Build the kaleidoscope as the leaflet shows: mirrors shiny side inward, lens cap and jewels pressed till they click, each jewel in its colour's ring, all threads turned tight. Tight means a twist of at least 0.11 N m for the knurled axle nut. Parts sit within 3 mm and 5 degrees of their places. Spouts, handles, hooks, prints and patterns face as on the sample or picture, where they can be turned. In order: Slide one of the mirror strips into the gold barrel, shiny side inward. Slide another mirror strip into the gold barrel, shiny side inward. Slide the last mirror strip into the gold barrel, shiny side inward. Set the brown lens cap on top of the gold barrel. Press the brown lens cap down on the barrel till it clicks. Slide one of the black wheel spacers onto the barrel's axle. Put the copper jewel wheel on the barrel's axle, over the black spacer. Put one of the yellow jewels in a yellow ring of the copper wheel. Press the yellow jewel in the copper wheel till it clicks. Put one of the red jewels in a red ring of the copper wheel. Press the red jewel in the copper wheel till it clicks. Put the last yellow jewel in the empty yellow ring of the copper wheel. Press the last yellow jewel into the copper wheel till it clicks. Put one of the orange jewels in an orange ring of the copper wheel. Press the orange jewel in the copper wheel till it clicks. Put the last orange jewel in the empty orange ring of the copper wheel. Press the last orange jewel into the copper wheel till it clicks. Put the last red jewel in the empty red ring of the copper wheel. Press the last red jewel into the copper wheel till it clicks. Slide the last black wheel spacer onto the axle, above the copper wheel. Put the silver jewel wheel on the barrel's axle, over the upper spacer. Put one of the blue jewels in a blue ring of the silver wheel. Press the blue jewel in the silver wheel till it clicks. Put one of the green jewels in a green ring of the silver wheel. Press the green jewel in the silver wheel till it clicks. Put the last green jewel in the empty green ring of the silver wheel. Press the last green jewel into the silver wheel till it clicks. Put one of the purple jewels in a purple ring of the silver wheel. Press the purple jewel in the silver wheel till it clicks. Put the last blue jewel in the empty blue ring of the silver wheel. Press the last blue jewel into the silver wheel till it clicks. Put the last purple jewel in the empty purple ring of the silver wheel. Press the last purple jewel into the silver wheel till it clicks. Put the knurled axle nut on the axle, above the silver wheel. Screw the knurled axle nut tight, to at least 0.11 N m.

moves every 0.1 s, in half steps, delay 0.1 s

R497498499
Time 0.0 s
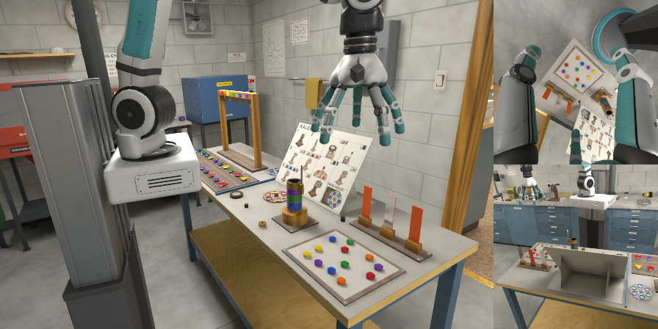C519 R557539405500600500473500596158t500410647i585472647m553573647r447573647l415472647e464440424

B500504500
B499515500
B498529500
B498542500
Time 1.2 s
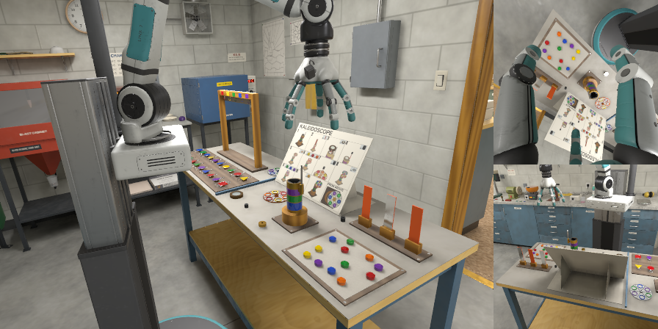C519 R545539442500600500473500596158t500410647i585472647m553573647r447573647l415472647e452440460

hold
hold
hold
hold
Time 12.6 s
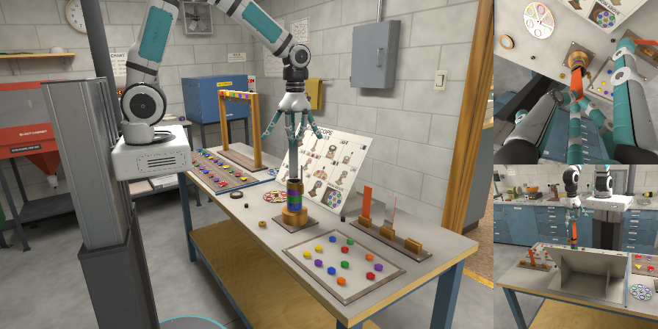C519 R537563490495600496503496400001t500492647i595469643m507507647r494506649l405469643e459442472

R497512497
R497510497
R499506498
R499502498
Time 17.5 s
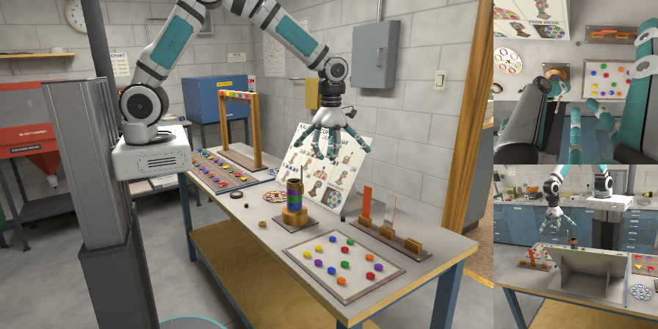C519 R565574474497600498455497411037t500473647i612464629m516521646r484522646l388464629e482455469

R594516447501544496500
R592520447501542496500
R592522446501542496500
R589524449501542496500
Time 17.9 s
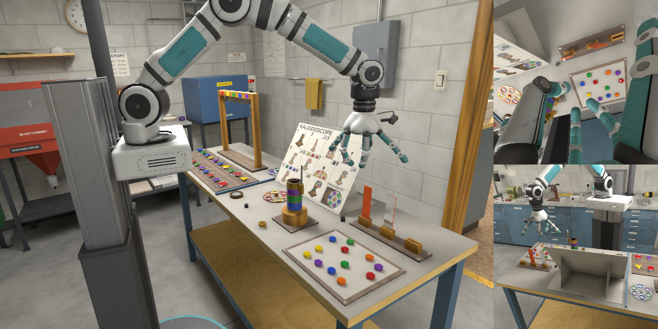C519 R586577463498600499429498430037t500473647i613464629m516522646r484522646l388464629e496468464

R575526457501536497500
R555524468501526497500
R530524482499514498500
R510524493
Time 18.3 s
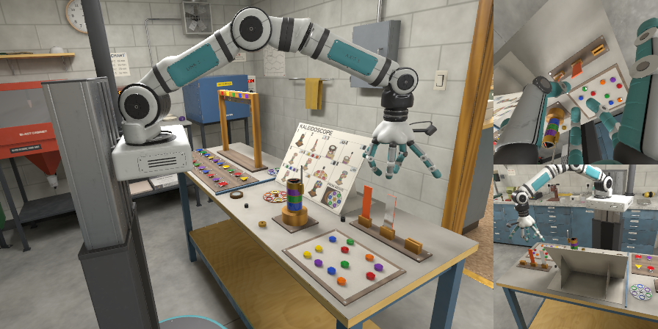C519 R602583454499600500413499451038t500473647i613464629m516522646r484522646l388464629e507485460

R500516500499500498500
hold
hold
hold
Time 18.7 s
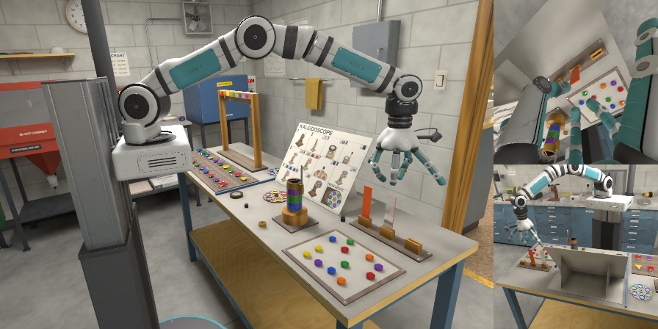C519 R604587453500600500412500453038t500473647i613464629m516522646r484522646l388464629e509488459

hold
R496498501
hold
hold
R498498501
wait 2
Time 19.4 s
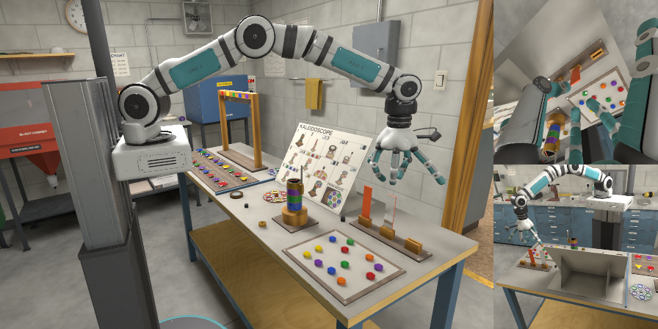C519 R604587453500600500412500452038t500473647i613464629m516522646r484522646l388464629e509487459

R498514501t500503500m498498500r502498500
R498532501t500507500m496495500r504495500
R501552502500498500500t500510500m494492500r505493500
R501562502t500504500m497496500r503496500
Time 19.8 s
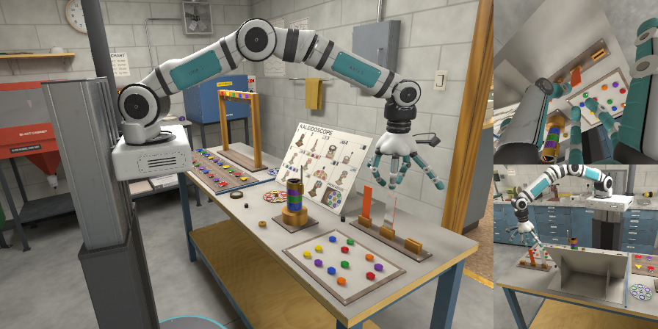C519 R604592453500600500412500452030t500478647i613464629m514519647r486519646l388464629e509489459

R498554501t500504498i498500502m498497498r502497498l502500502
R498534501t500501500i501500500m499499500r500499500l499500500
R497514499t500504500m498497500r502497500
R497504499500502500500t500503501r501498501l499500499
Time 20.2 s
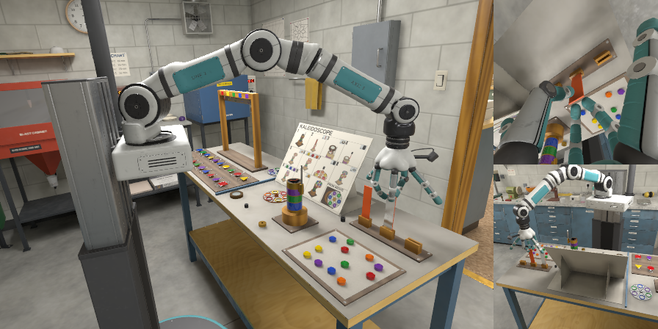C519 R604602454500600500412500452021t500482646i613463629m511515646r489515646l387464629e512496459

Rt500504500m498496500r502497500
Rt500504500m497496500r503497500
Rt500505500m497496500r503497500
Rt500504500m497496500r503497500l498499498
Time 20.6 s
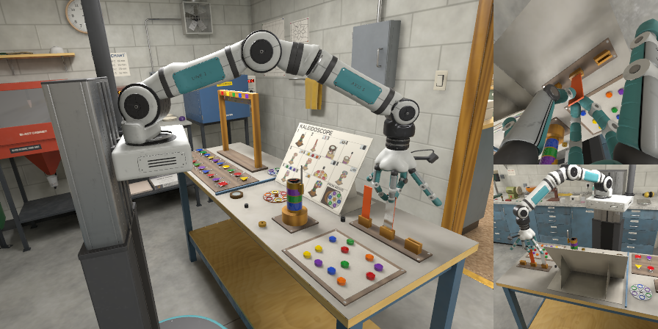C519 R604602453499600500412499452012t500487646i612464630m508511647r491512646l389464631e512496459

Rt500505500m497496500r503496500
Rt500505500m497496500r503496500
Rt500505500m496494502r503496500
Rt500499500m499499499r504495501
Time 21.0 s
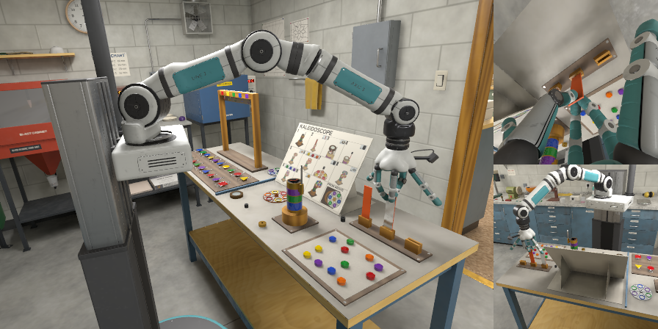C519 R604602453499600500412499452004t500492647i612464630m506508648r493509647l388464630e512496459

Rt500502499m497496498
Rt500506496i500499500m494493494r504496496l500500499
Rt500510495i496501503m493492494r505495493l503501503
Ri493502506l507502506
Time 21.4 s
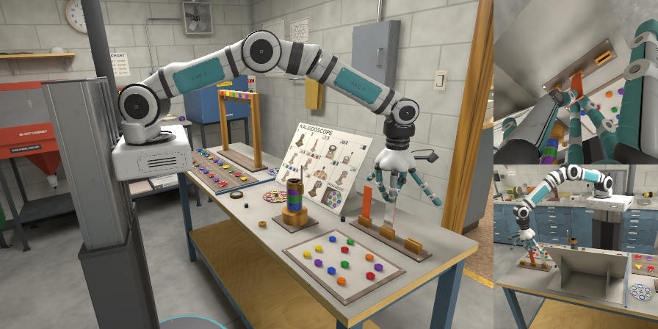C519 R604602453499600500412499452002t500492647i612464630m506507649r494507649l389464631e512496459

Rr505495495l507502505
R498494501i494502505l507502505
R498482501t500507496i494502505l506502504
R498468501i494502505r505494496l506502504
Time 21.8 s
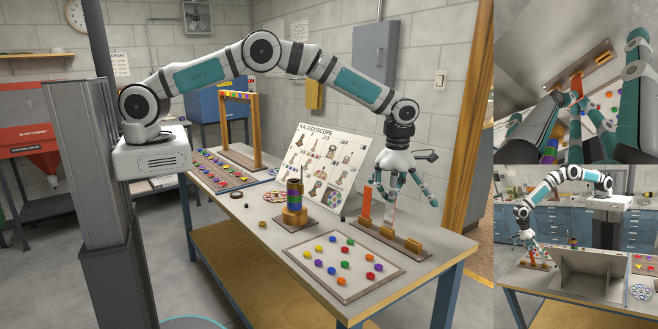C519 R604602454499600500412499452002t500493647i604466637m506507649r493508647l398467638e512496459

R496454499l507502504
R492444501500496500500i498501501l507502504
R480438509500478500500
R461438517500456500500i499501501l505502503
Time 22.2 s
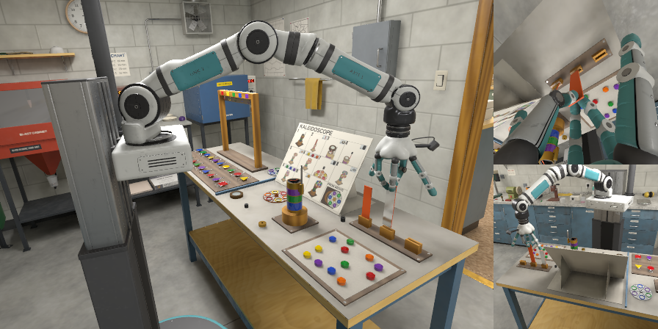C519 R603592454500600500414500450002t500493647i599468640m506507649r493508647l405469642e510491459

R448436523500440500500i496501502
R443432525500434500500
R441430527500430500500i499500501m494491495
R440430528501430502500i497501501l501500500
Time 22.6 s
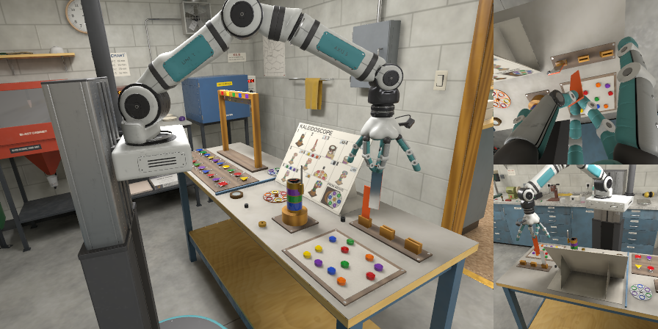C519 R593578459501600499444500417002t500493647i595469642m506507649r493508647l409471645e501474462

R437434526501430502500
R435436527501430502500i502499498l501500500
R433440528501430502500
R432442530501430502500
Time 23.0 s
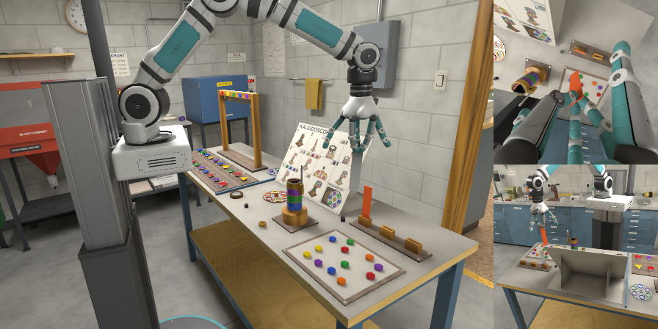C519 R579564465500600500493500400002t500493647i592470645m506507649r493508647l410471645e488460464

R430444531501428502500
R428446531501428502500
R428450529501430502500
R426452532500430500500
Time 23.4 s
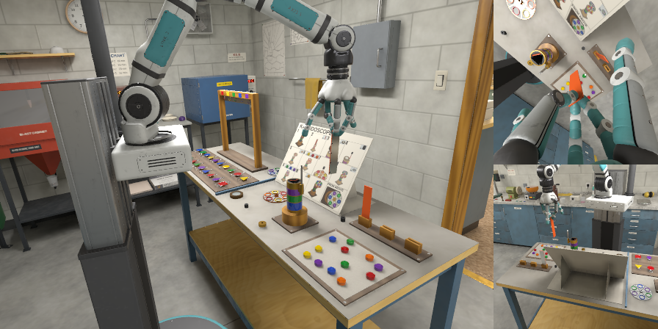C519 R564553472500600500545500411002t500493647i594469644m506507649r493508647l411471645e473449467

R426456532500430500500
R426462532501430502500
R431474528501430502500
R439484526501430502500
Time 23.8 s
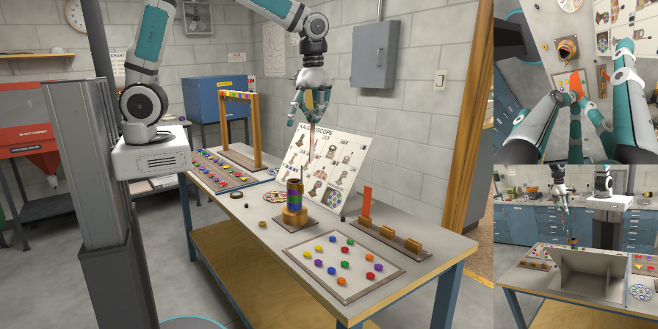C519 R549544479501600500584499445002t500493647i594469644m506507649r493508647l411471645e457441468

R446500521501430502500
R454514519501430502500
R462530514501430502500
R471542509500430500500
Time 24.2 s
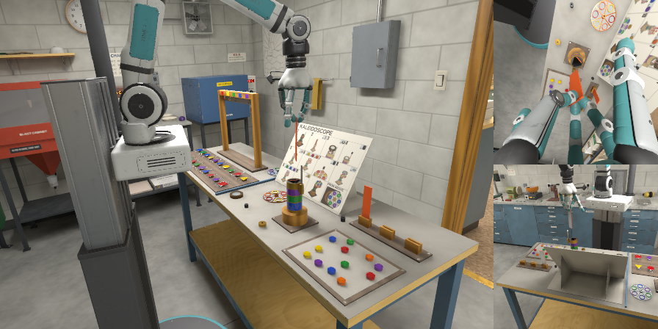C519 R537547484500600500600500502002t500493647i594469643m506507649r493508647l411471645e447439468

R481556506500432500500
R486560502501438502500r506495496
R494552500501456502500
R497536499502476499500
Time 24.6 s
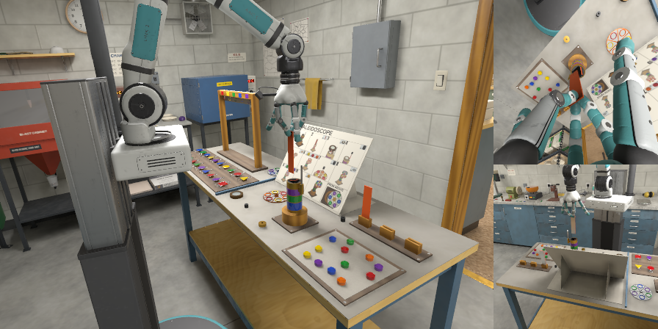C519 R534558485499600500591501542002t500493647i594469643m506507649r494508647l411471645e450439469

R497516499m494491494r505494496
R497504497
hold
hold
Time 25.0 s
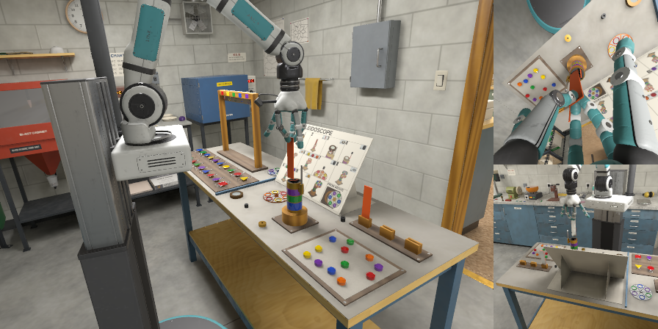C519 R534561486500600500588500547002t500493647i594469643m506507649r494508647l411471645e453440469

hold
hold
R499498496
hold
R499498496
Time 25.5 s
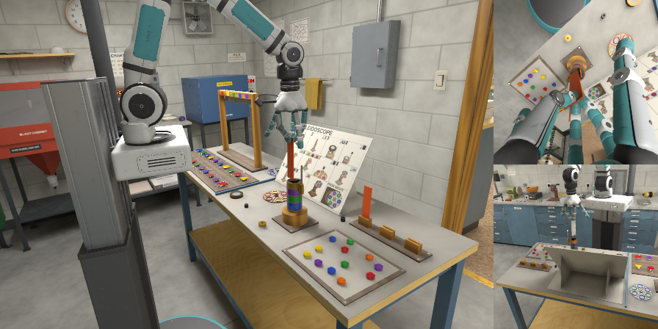C519 R534561485500600500588500547002t500493647i594469643m506507649r494508647l411471645e453440469

hold
hold
R497500497502502499500
R497504497504504499500
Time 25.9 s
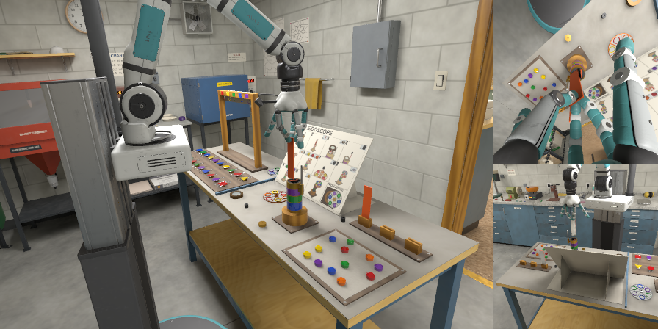C519 R534561485500600500588500547002t500493647i594469643m506507649r494508647l411471645e453440469

R498504494505506496500
R498504494505506496500
R499502496504504499500
hold
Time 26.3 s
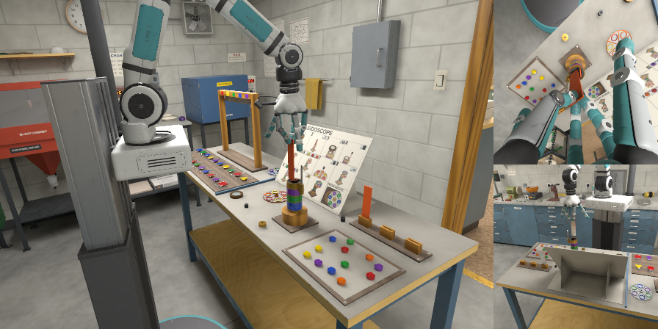C519 R534563485502600504590497543002t500493647i594469643m506507649r494508647l411471645e452440469

hold
hold
R497502499
R498508501
R498512501t500506497r506495496
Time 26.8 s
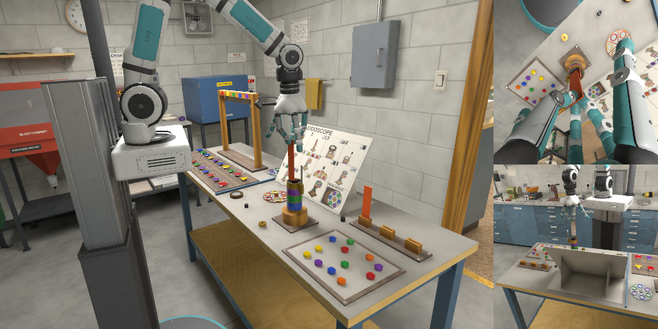C519 R534563485501600504590497543002t500493647i594469643m506507649r494508647l411471645e453440469

R497512499
R497510497
R497506497r504494496
hold
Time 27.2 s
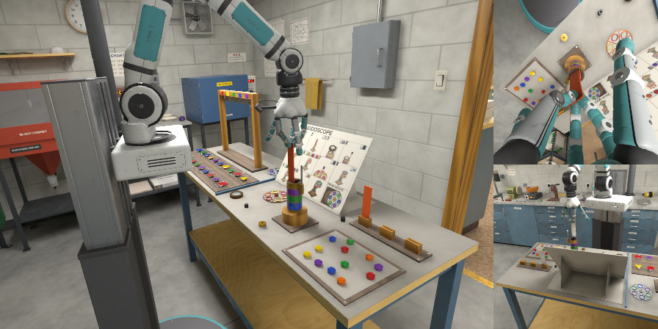C519 R534566485501600504590497543002t500493647i594469643m506507649r494508647l411471645e454440469

hold
hold
R499510498
R499526498
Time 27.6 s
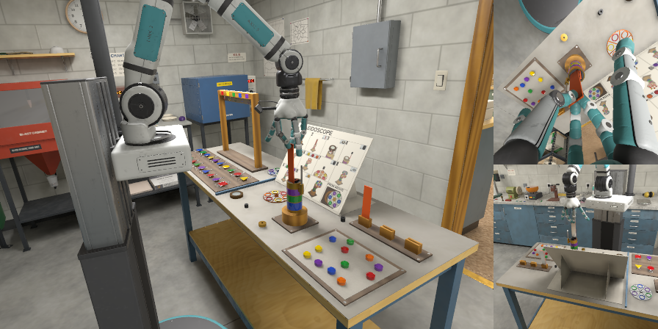C519 R534566485501600504590497543002t500492647i594469643m506507649r494508647l411471645e454440469

R499544496
R499558496502500499500
R499570498
R497576499
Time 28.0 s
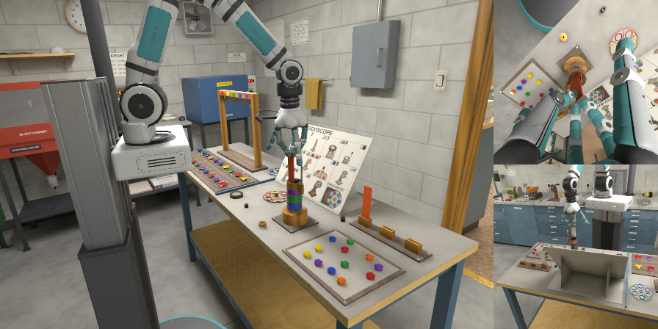C519 R534575485501600504590497543002t500492647i594469643m506507649r494508647l411471645e461443470

R497574499
R497564497
R497544497
R497526499r506495496
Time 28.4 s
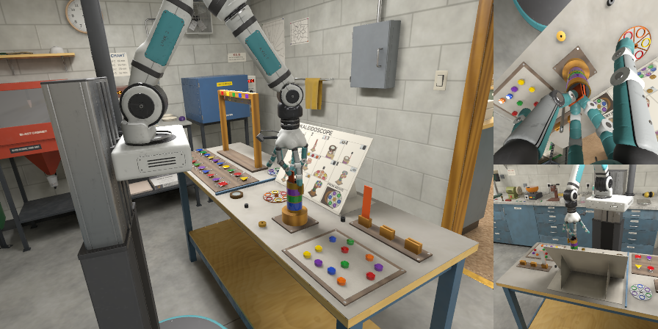C519 R534591485501600505590497543002t500492647i594469643m506507649r494508647l411471645e472448472

R497512499
Rr505495496
hold
hold
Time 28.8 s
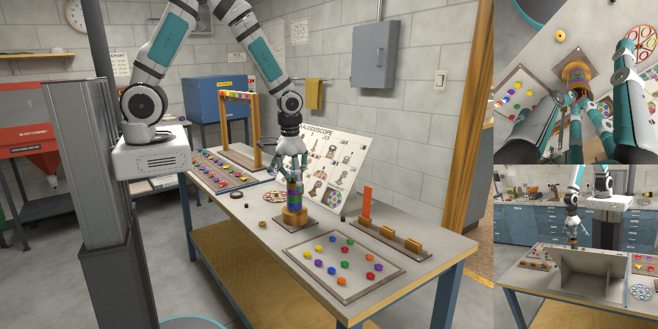C519 R534595485501600505590497543002t500493647i594469643m506507649r494508647l411471645e475450472

Rt500503498i503499498m497496497r502497498
R499500498t500501500i501500500m500499500r500501500
Rt500499500m500501499
Rm501501499r500501500
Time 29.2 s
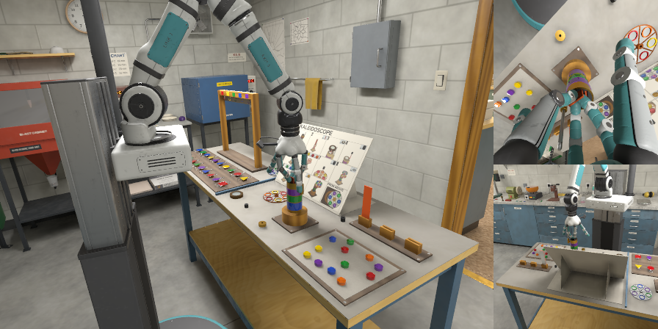C519 R534595485502600505590497543004t500492648i594469644m507508649r493509647l411471645e475450472

Rt500499500r499500500
Rt500498499m501501499r499501499l498500499
Rt500494499i504499497m502504499r497503499l494498497
Ri510497493r498503499l487496493
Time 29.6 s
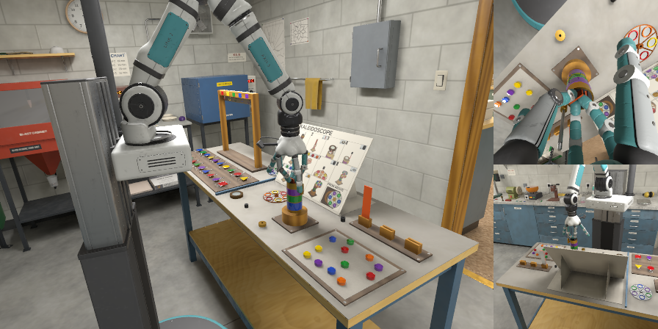C519 R534595485502600505590497543007t500490647i595469643m508509648r492510647l410471645e475450472

Rt500497500i513496491m501503499r499502500l487496492
Ri513496490r501500500l487496491
Ri507498494m499500500l489496491
Rm499500500l491497493
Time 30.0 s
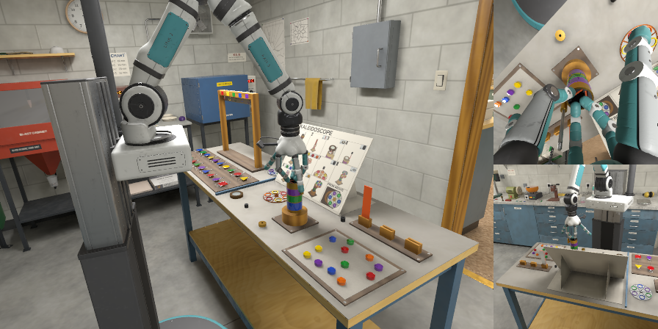C519 R534595485502600505590497543013t500486647i608465634m509512647r491512646l395466636e475450472

R497496499i504499496l494498495
R497484499
R497466499
R499442498
